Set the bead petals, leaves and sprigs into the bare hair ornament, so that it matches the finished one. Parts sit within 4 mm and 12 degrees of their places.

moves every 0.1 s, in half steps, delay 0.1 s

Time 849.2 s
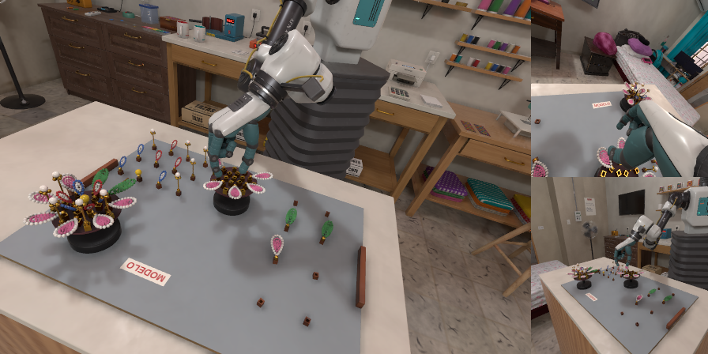C537 R495573351504599488412498453020t515523625i515571626m506544574r490540566l479539559e504560441

R491434488502464501500
R493438489502468499500
R496448493500478500500
R499464496500488500500
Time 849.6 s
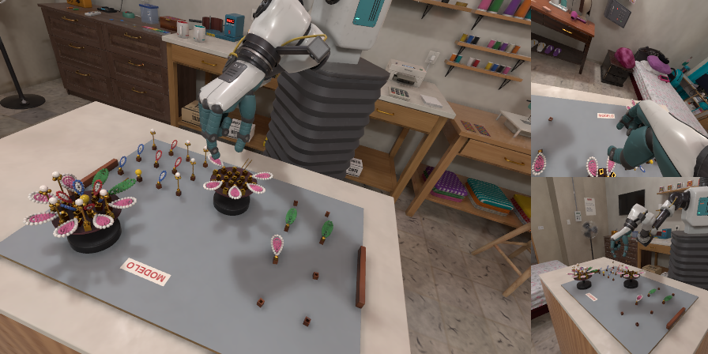C537 R493560348506599491427498432020t515523625i515571626m506544574r490540566l479539559e494553438

R502482499
hold
hold
R501498502
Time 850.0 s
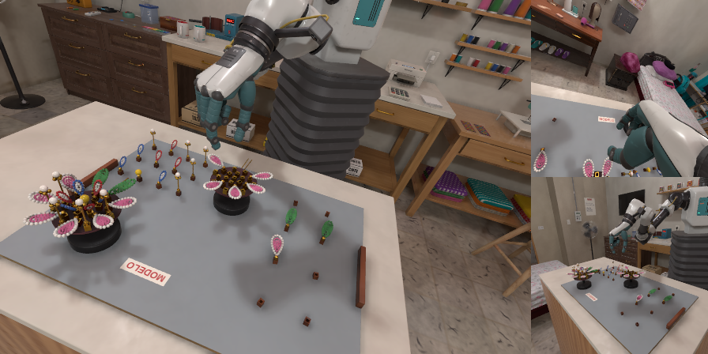C537 R492556347506599492431498428020t515523625i515571626m506544574r490540566l479539559e492550437

hold
hold
hold
B501502496
B503508485
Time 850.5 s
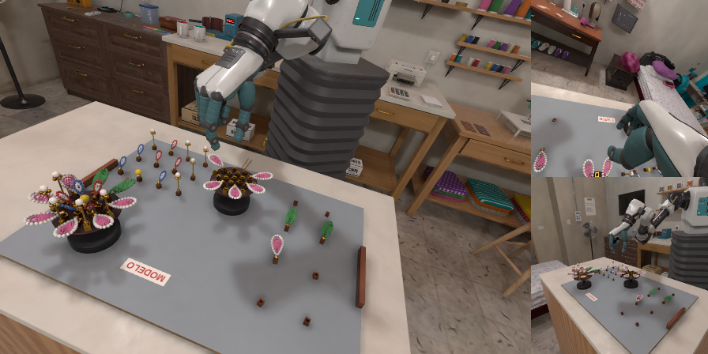C537 R492556347506599492430498428020t515523625i515571626m506544574r490540566l479539559e492550437

B505517469
B508526453
B511532441
B513536433
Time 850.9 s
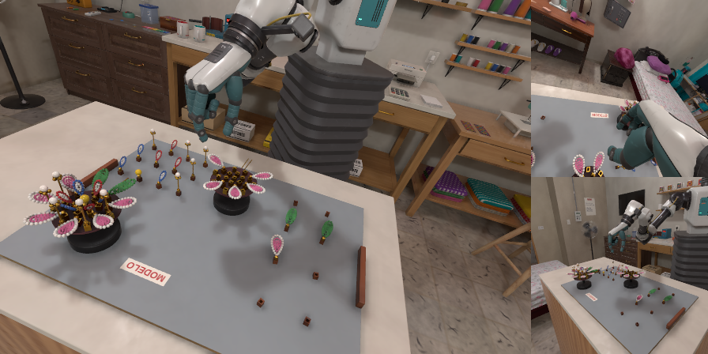C537 R485556355506599491425499434020t515523625i515571626m506544574r490540566l479539559e494551444

B514537431
B514537432
B512533438
B510528447
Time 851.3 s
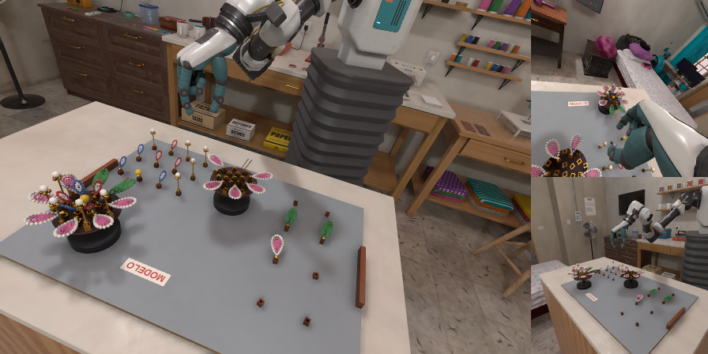C537 R475556377503599490412498453020t515523625i515571626m506544574r490540566l479539559e502550464

B507520462
B504511478
hold
hold
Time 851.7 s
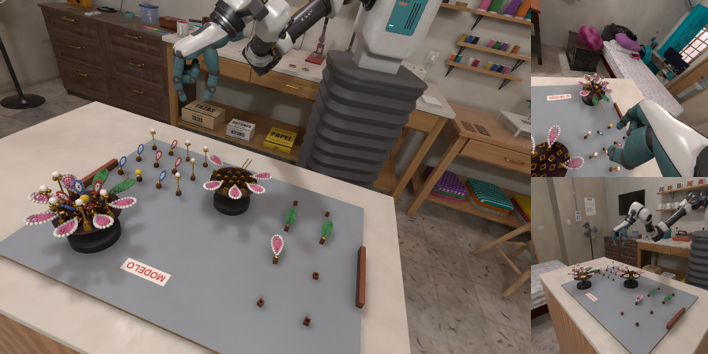C537 R471556387502599490408498462020t515523625i515571626m506544574r490540566l479539559e505550470

hold
hold
hold
hold
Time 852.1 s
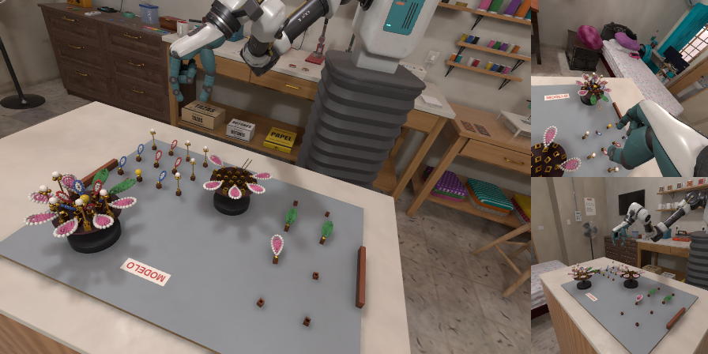C537 R470556387503599490408499461020t515523625i515571626m506544574r490540566l479539559e505551470

hold
hold
hold
R508496500500502500500
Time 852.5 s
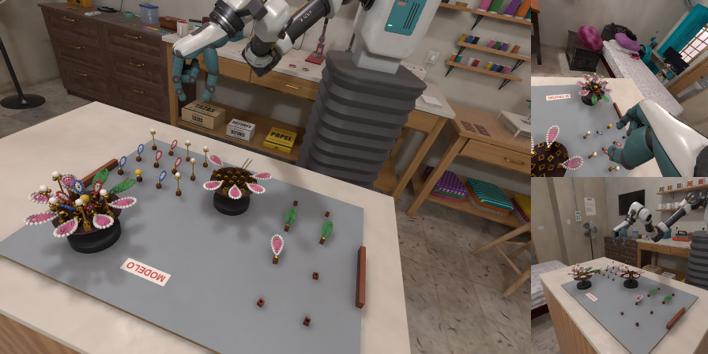C537 R470556387502599490408498461020t515523625i515571626m506544574r490540566l479539559e505550470

R517496495500504500500
R539496485500512500500
R560500477501520502500
R583506469501526502500
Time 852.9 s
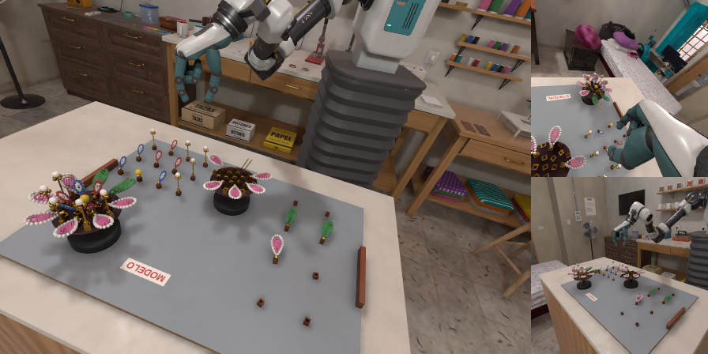C537 R475556385502599489406499467020t515523625i515571626m506544574r490540566l479539559e515555461

R590514465502528501500
R579522470502526501500
R560526477501522502500
R550528484500518500500
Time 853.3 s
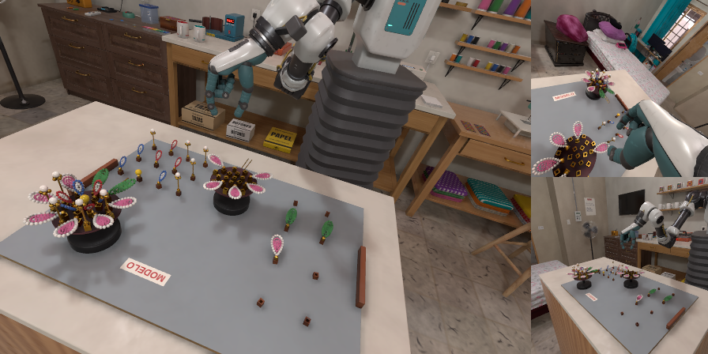C537 R491560378499600491401498485020t515523625i515571626m506544574r490540566l479539559e536559450

R548528485500516500500
R550528484500516500500
R551530482500516500500
R551530482500516500500
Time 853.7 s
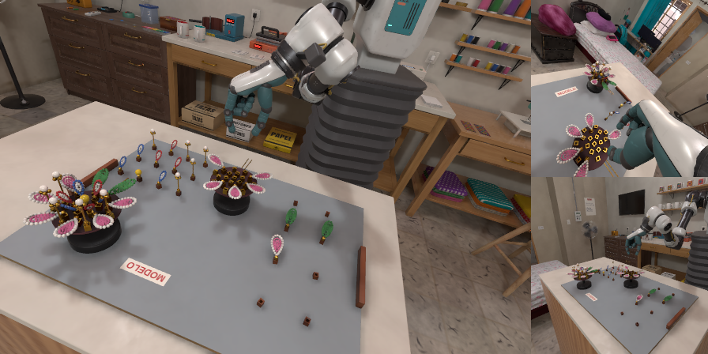C537 R501567375498600491400498497020t515523625i515571626m506544574r490540566l479539559e548559446

R551530482501516502500
R549530482501516502500
R549532482500516500500
R549530482500516500500
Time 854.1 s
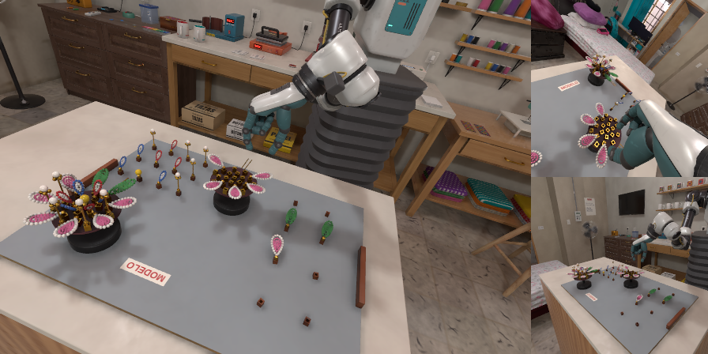C537 R511574370496600492400497509020t515523625i515571626m506544574r490540566l479539559e557558443

R549530482500516500500
R549530482500516500500
R548530485500516500500
R548530485500516500500
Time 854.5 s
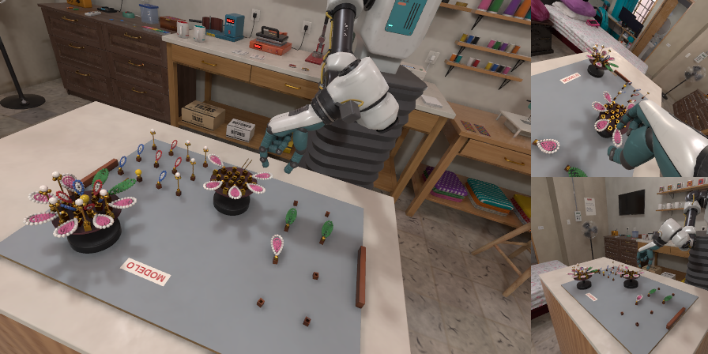C537 R520580367495600493402497519020t515523625i515571626m506544574r490540566l479539559e563556441

R548534485502516499500
R549544482500516500500
R547556483500514500500
R532562489500510500500
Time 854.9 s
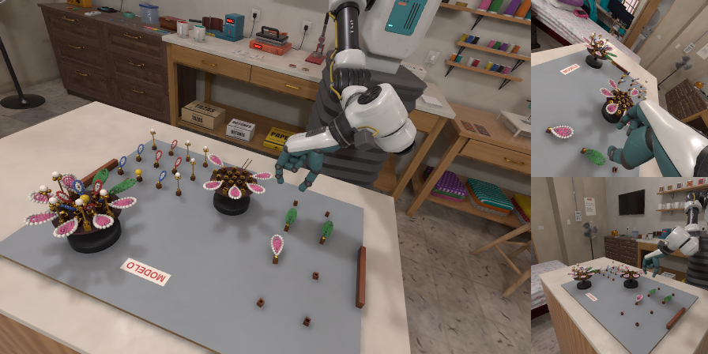C537 R529588363494600494405497531020t515523625i515571626m506544574r490540566l479539559e569552437

R515562496
R504552501
R501542504
R501524504
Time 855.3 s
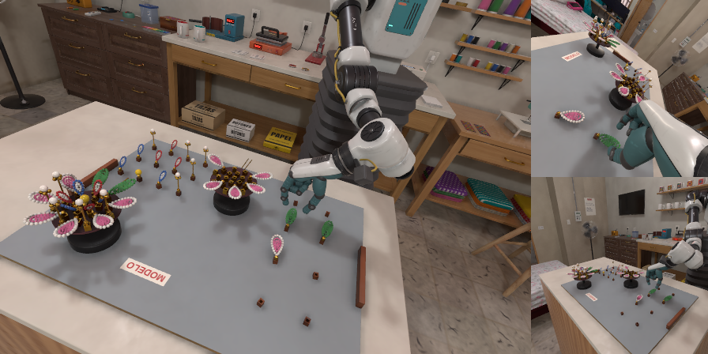C537 R533601361494600494406496535020t515523625i515571626m506544574r490540566l479539559e570550435

R502510501
R502502501
hold
hold
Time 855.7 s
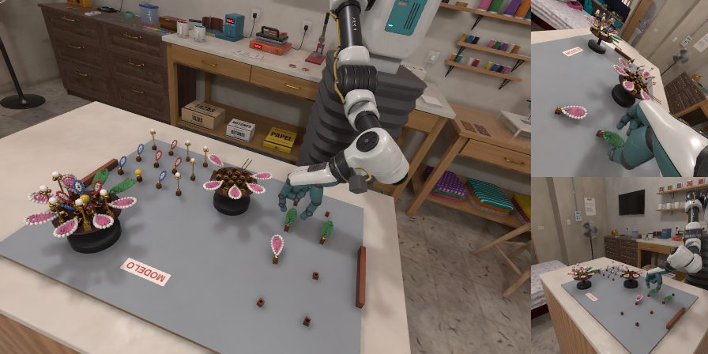C537 R533606361494600494406497535020t515523625i515571626m506544574r490540566l479539559e570549435

hold
hold
hold
R501496504
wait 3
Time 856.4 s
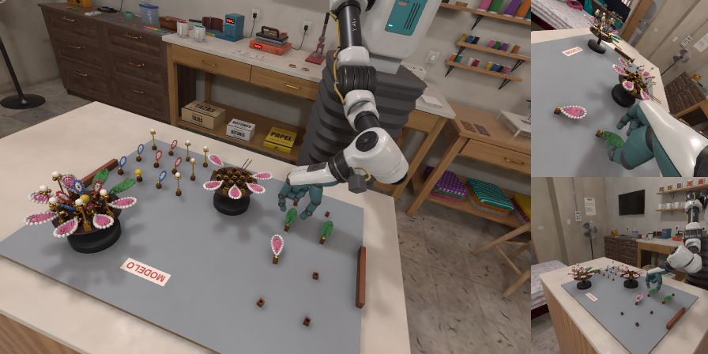C537 R533606362494600494406497535020t515523625i515571626m506544574r490540566l479539559e570550435

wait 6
R501500504
R501504504
R501508504
R501508504
R501508502
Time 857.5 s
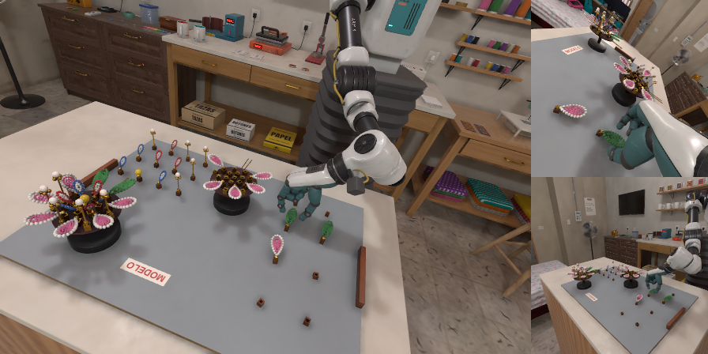C537 R533608362494600494406497535020t515523625i515571626m506544574r490540566l479539559e569550435

R502506501
R502504501
hold
R502500501
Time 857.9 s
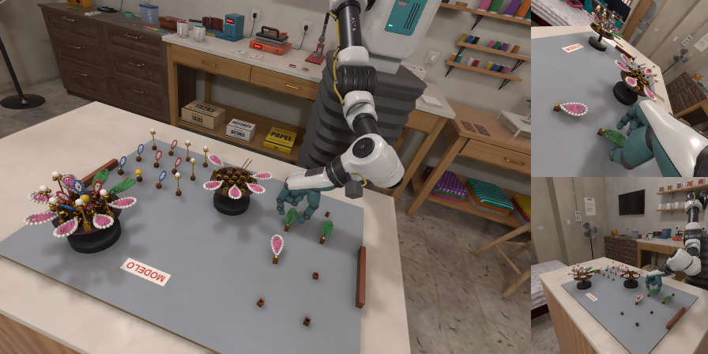C537 R533609362494600494406497535020t515523625i515571626m506544574r490540566l479539559e569550435

Rt500506500i500494500
hold
R501496504t500506500i500493500
Rt500505500i500493500
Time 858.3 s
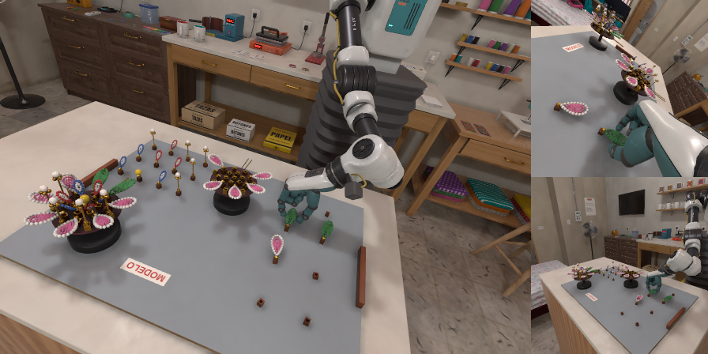C537 R533609362494600494406497535012t515528625i515566626m506544574r490540566l479539559e569549435

Rt500505500i500493500
Rt500503499i500495499r500500499
Rm500500498r500501498l500500498
Rm500500497r500500497
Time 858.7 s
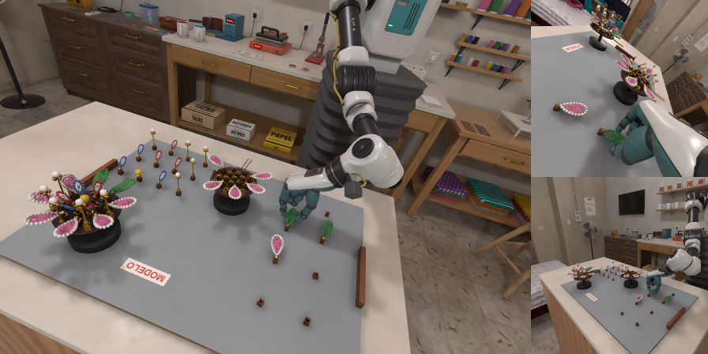C537 R533609362494600494406497535010t515528625i515563627m506544574r490540566l479539559e569550435

Ri501497499l500500498
hold
hold
R500494500505500496500i500497499m500500499r500501499l500500499
R499492496511498493500
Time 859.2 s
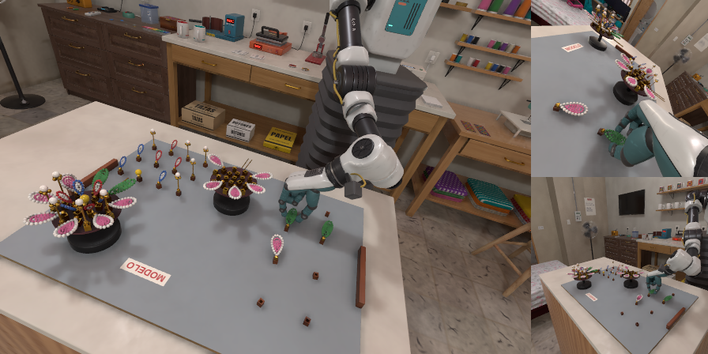C537 R533609362494600494406497535010t515528625i516563626m506544571r490540564l479539557e569550435

hold
R500494500
R501492504500500500500
R501486502
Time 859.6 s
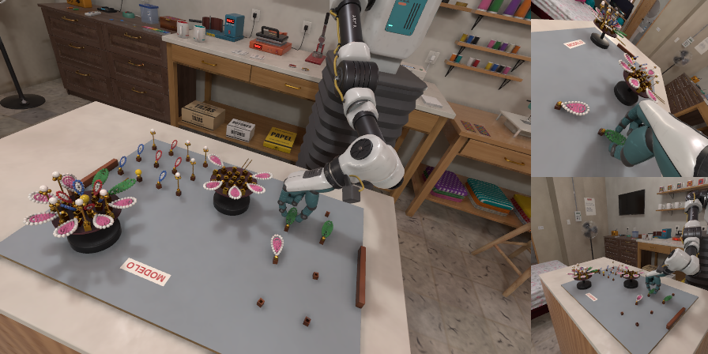C537 R533609361498600499406498534010t515528625i515563626m506544571r490541563l478539556e568546432

R502480501
R502472501500500500500
R503466503
R501460502
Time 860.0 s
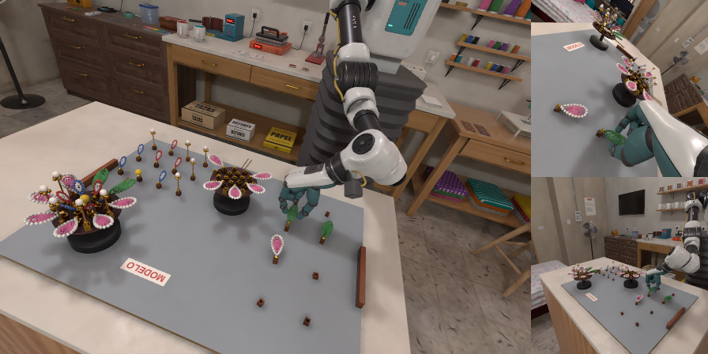C537 R533606362498600499406498534010t515528625i515563626m506544571r490541563l478539556e568547433

R501452502
R501446504
R499442504
R494438508500496500500
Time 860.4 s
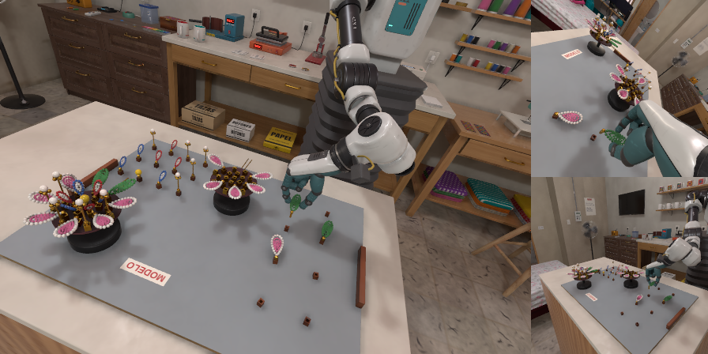C537 R532595362498600499406498534010t515528625i515563626m506544571r490541563l478539556e569548434

R475436521500490500500
R456440535502486499500
R437452549502480501500
R426464556501476502500
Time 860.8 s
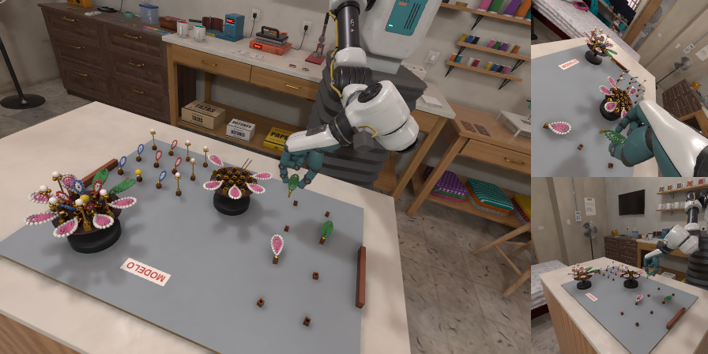C537 R527585365498600499404499528010t515528625i515563626m506544571r490541563l478539556e566552437

R419480562500474500500
R419492562502474499500
R421506561502474499500
R427518557502474501500
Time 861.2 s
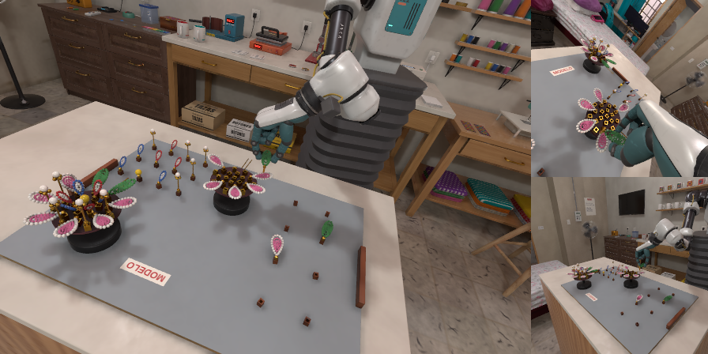C537 R511580377499600500401499510010t515528625i515563626m506544571r490541563l478539556e555562448

R439524548501478502500
R454524536501484502500
R475514521500492500500
R492506510
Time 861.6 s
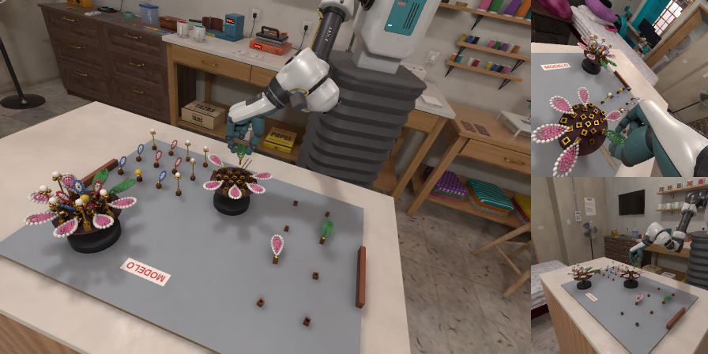C537 R497585387498600500400498494010t515528625i515563626m506544571r490541563l478539556e543568461

R501500502
hold
hold
hold
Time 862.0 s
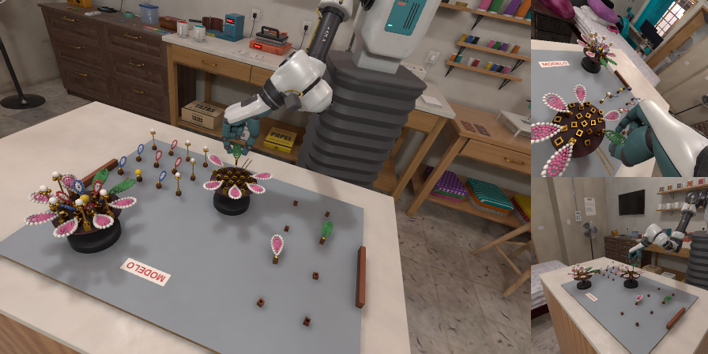C537 R496587388498600500400498493010t515528625i515563626m506544571r490541563l478539556e541568462

hold
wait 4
R501498502
R501500502498498501500
R501502502
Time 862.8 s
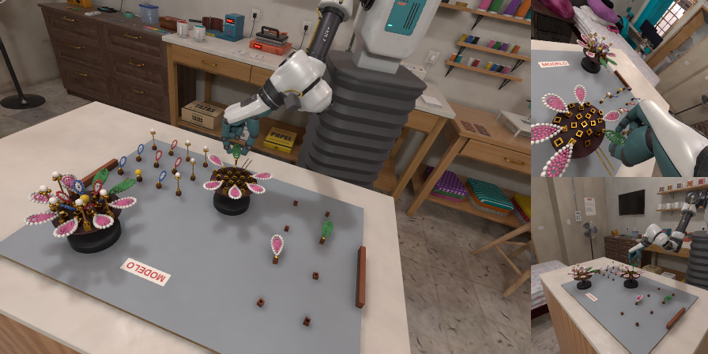C537 R495587388498600500400498493010t515528625i515563626m506544571r490541563l478539556e541568462

R501504504
R501504504
R501504502501500502500
R501504502
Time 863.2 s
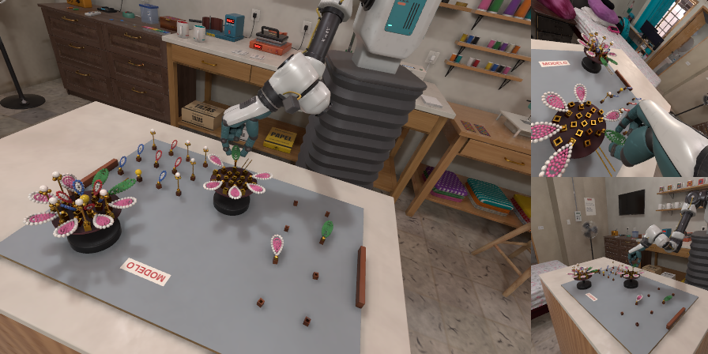C537 R495588389498600499400498492010t515528625i515563626m506544571r490541563l478539556e541569464

R501504502
R502502501
R505500503
hold
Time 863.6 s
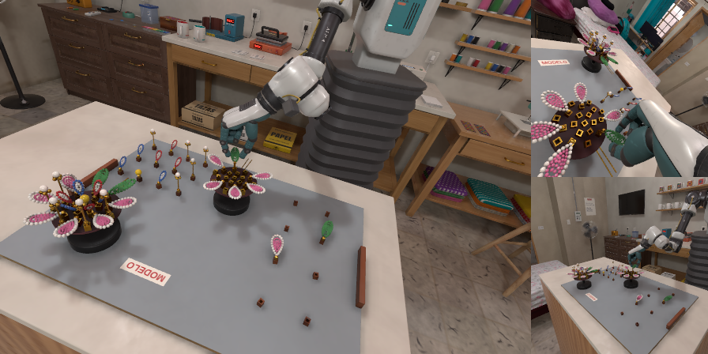C537 R495590389497600500400497492010t515528625i515563626m506544571r490541563l478539556e541569464

R501498502
R502498499
hold
R504498501
